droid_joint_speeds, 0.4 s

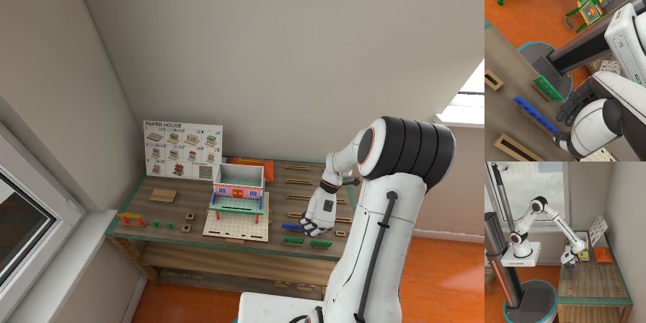R joints 13 34 107 -15 80 132, 484 -62 832, 19 30 -94, -98 0 -20, 17, tips 20 41 177, 31 79 178, 6 81 178, -14 57 93, -30 56 84. Torso joints 545. Base. Camera 23 165 1615, 71 8 -70, 11 -99 0

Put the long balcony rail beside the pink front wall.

[0.00, 0.03, -0.01, 0.01, -0.02, 0.01, 0.87, 0.000, 0.000, 0.000, 0.000, 0.005, 0.000, -0.002, -0.002, 0.000, 0.000, 0.000, 0.000, 0.000, 0.000, 0.000, 0.000, 0.000, 0.000, 0.000]
